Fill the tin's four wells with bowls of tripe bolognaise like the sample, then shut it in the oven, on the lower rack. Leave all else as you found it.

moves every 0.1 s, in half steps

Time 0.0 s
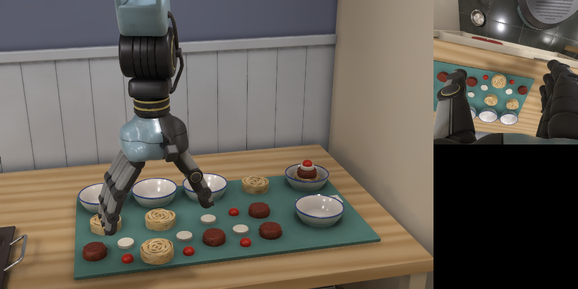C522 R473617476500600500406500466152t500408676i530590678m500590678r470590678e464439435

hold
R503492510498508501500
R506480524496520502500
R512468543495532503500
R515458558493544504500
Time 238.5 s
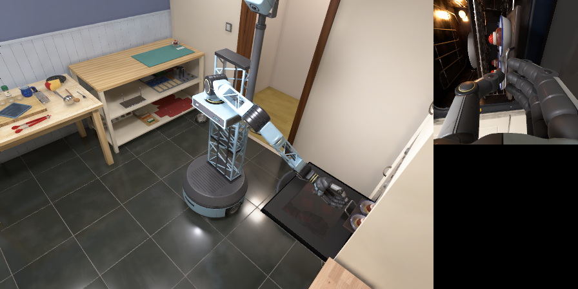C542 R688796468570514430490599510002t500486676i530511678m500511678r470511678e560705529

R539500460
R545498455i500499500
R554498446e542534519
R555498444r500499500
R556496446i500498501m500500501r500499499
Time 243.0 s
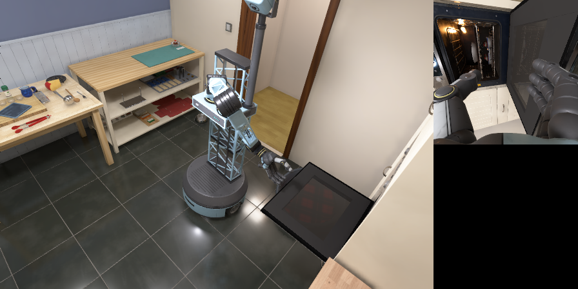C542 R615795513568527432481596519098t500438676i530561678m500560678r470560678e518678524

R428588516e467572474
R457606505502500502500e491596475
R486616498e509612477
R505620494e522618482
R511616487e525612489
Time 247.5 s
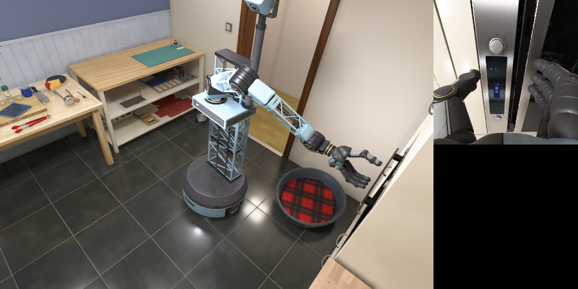C542 R677711444571501429499600501103t500436676i530563679m500562678r470563678e537654539

R425514574504500502500t500489500i500509500m500510500r500509500e447440526
R418518581504500504500t500488500i500510500m500511500r500510500
R418520585506500505500t500487500i500511500m500511500r500511500
R418518581505500507500t500489500i500511500m500511500r500511500e448442534
R423518574506500505500t500491500i500511499m500511499r500511499e456448535
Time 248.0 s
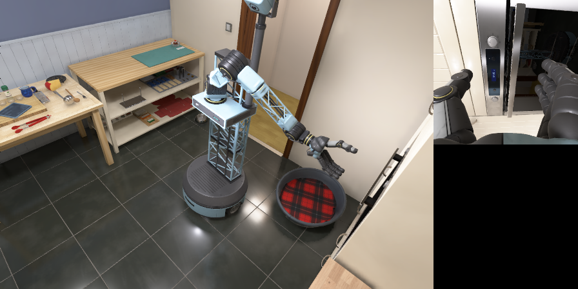C542 R655715465570507429495600505139t500418676i530581679m500581678r470581678e523640546

R441516560504500504500t500490500i500509500m500509500r500509500
R457512544t500494501i500508500m500508500r500508500
R475506523502500502500t500495500
R489504511t500496500i500502500
Rt500497499
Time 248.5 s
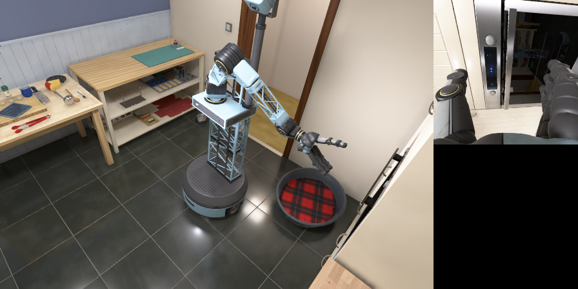C542 R648717472570509429494600507152t500408676i530591678m500591678r470591678e518634550

hold
hold
hold
hold
hold
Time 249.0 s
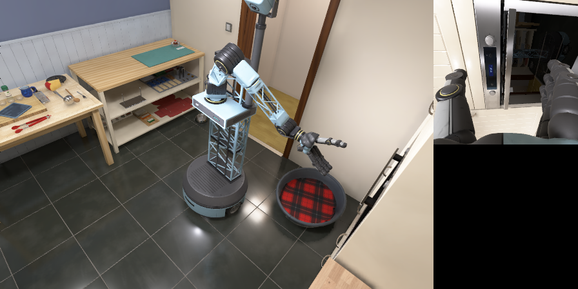C542 R648717472570509429494600507152t500408676i530591678m500591678r470591678e518634550

hold
hold
hold
hold
hold
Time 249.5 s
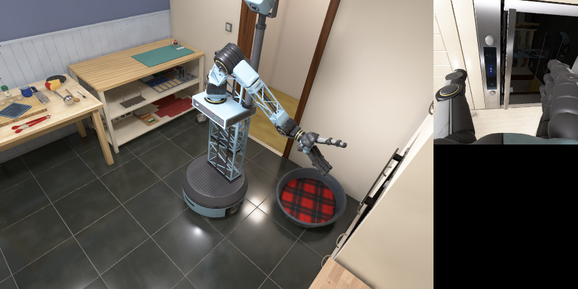C542 R648717472570509429493600507152t500408676i530591678m500591678r470591678e518634550

done
